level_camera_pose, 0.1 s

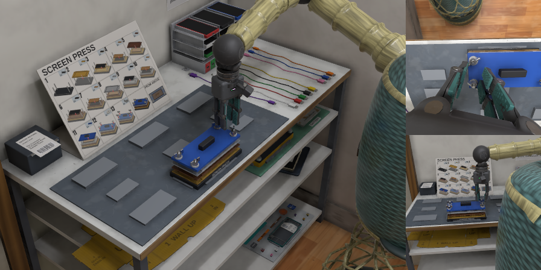R 68 984 1419, 0 100 0, -83 0 -56, 32. Base. Camera 1107, 0 59 81, 100 0 0
R517746605500600500417500444032 B500500500

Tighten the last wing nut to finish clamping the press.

R518746604500600500450500413032
